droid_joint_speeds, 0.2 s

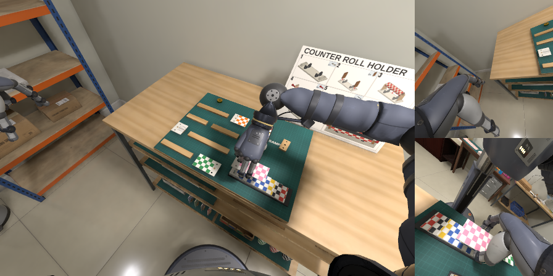R joints 79 47 -89 104 120 -85 -92, 387 -153 85, -3 2 -100, -82 57 4, 51, tips 15 13 125, 24 79 125, 6 79 125, -10 42 56, -22 42 51. L joints 23 75 10 119 74 -93 25, 449 414 271, 0 0 -100, -100 0 0, 96, tips 15 12 123, 23 -106 124, 6 -106 125, -10 -40 67, -21 -39 60. Torso joints 715. Base. Head -3 51. Camera 126 -4 560, 63 -4 -78, -6 -100 0

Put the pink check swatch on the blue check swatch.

[-0.04, -0.01, -0.02, -0.02, -0.03, 0.01, -0.02, 0.62, 0.000, 0.000, 0.000, 0.000, 0.000, 0.000, 0.000, 0.000, 0.000, 0.000, 0.000, 0.000, 0.000, 0.000, 0.000, -0.01, 0.00, 0.02, 0.00, 0.00, 0.00, 0.00, 0.00, 0.000, 0.000, 0.000, 0.000, 0.000, 0.000, 0.000, 0.000, 0.000, 0.000, 0.000, 0.000, 0.000, 0.000, 0.000, 0.000, 0.000, 0.000, 0.00, 0.00, 0.00]
